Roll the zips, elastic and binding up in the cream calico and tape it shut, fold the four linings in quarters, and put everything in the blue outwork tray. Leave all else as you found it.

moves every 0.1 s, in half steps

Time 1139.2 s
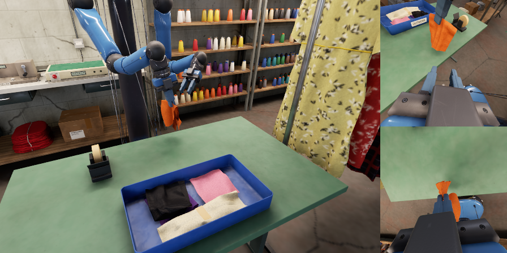C530 R481593460525597495411520458003e409560514 L492596508463558428411500545034e457583603

R529490507506504487500
R529490509506504487500
R531490509506502487500
R529490507506502487500
R527490506505504489500
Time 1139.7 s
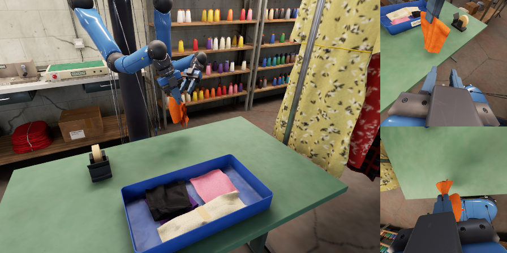C530 R489591462536593499413533463003e410558513 L492596508463558428411500545034e457583603

R517494505504504493500
hold
hold
hold
hold
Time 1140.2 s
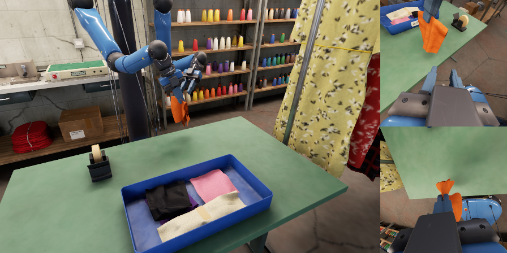C530 R491590463537593500414535464003e411558513 L492596508463558428411500545034e457583603

hold
hold
B502500500
B505501500
B509501500
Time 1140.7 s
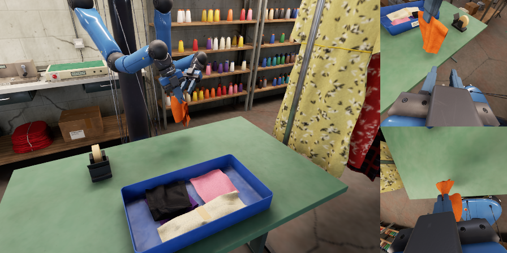C530 R491590462538593500414535464003e411558512 L493596507463558428411500545034e458583602

B513502500
B517502500
B520503500
B522503500
B525503500
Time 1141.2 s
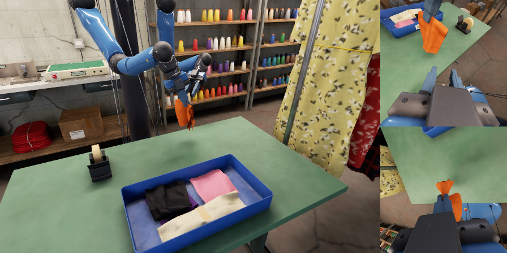C530 R497590453537593500413535464003e416558504 L498596498463558428411500545034e463583594

B528503499
B530504499
B532504500
B534504500
B536504500
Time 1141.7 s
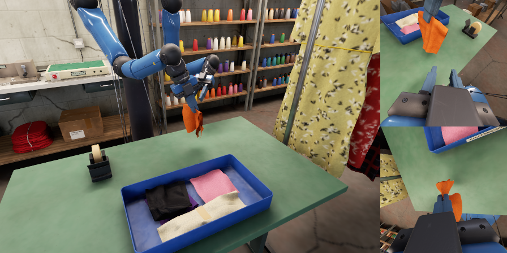C530 R506590437537593500413535464003e425558489 L508596483463558428411500545034e472583579

B536505500
B537505500
B537505499
B538505499
B537505500
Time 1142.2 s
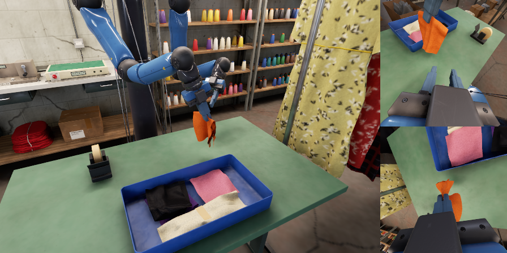C530 R517590420537593500413535464003e436558472 L519596465463558428411500546034e483583562

B537504500
B536504500
B535504500
B532504500
B530504499
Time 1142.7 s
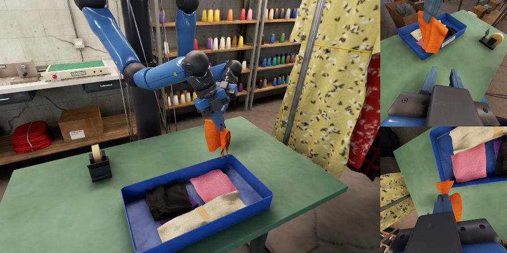C530 R527591403537593500413535464003e446558455 L529596448463559428411500546034e493583545

B528504499
B526503500
B523503500
B520503500
B517502500
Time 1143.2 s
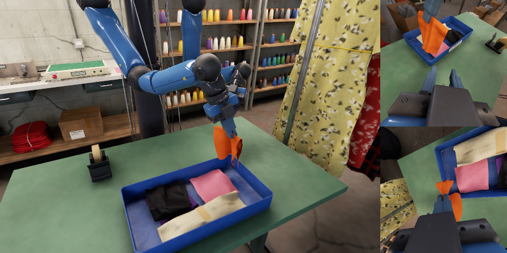C530 R534591392537593500413535464003e454558443 L536596437463559428411500546034e501583533

B514501500
B510501500
B506501500
hold
hold
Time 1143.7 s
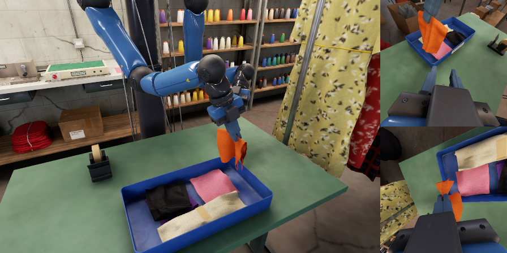C530 R536591388537593500413535464003e456558439 L538596434463559428411500546034e503583529

L499498502
hold
hold
hold
hold
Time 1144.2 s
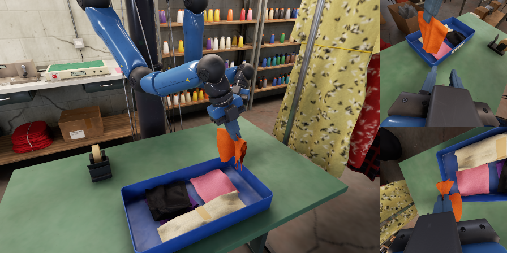C530 R536591389537593500413535464003e456558439 L538596434463558428411500546034e503583529

hold
hold
hold
hold
hold
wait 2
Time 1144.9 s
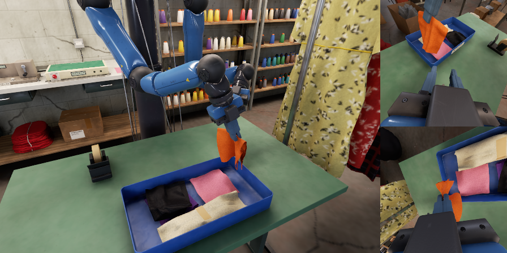C530 R536591389537593500413535464003e456558439 L538596434463558428411500546034e503583529

R501518498502500494500
R501536496505500489500
R497542495506498487500
R498538493503498489500
R493538494503498490500
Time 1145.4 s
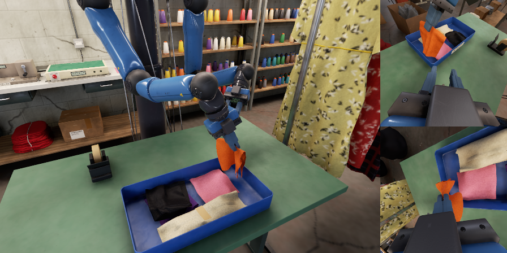C530 R536600387546589504417544465003e452561440 L538596434463558428411500546034e503583529

R487536494
R483532495501498496500
R481528492501498496500
R482522490
R481518492501500498500
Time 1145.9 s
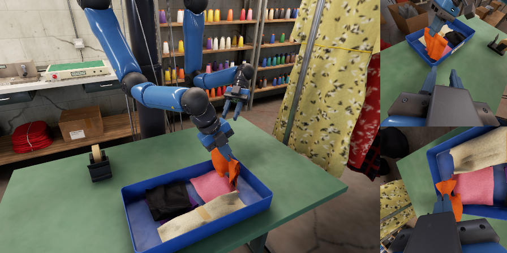C530 R531608385548587505419547464003e448563440 L538596434463558428411500546034e503583529

R479516492501498498500
R479514492499498498500
R480512490
R480512490501500498500
R485510494
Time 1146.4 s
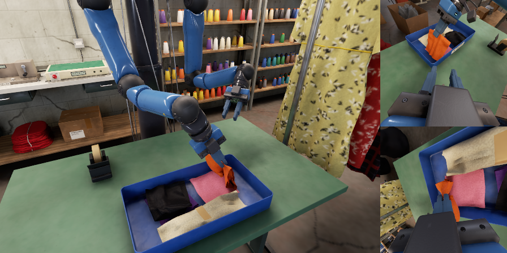C530 R526612383550586506421549464003e445565440 L538596434463558428411500546034e503583529

hold
hold
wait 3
R499498502
hold
hold
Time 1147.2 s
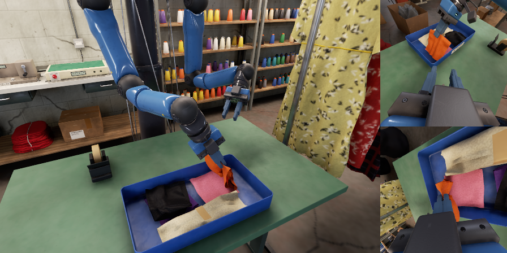C530 R526612383550586506421549464003e444566440 L538596434463558428411500546034e503583529

hold
R487512494
R474524488
R469530486
R469530485
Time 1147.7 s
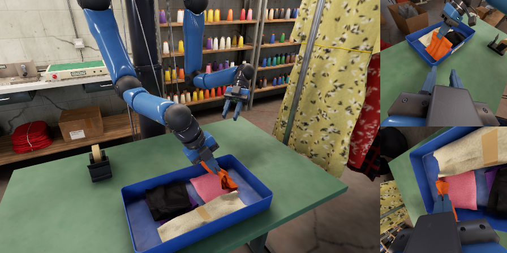C530 R520617380550586506421549463003e442567440 L538596434463558428411500546034e503583529

R470532487498500501500
R470532487497500503500
R474532488498500506500
R476530489
R478526489499500504500
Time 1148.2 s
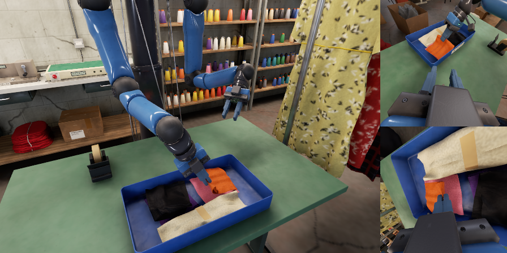C530 R513626377547588505419546463003e439567439 L538596434463558428411500546034e503583529

R481524492497500503500
R485522494496500505500
R487520496
R493508496499500502500
R498502499
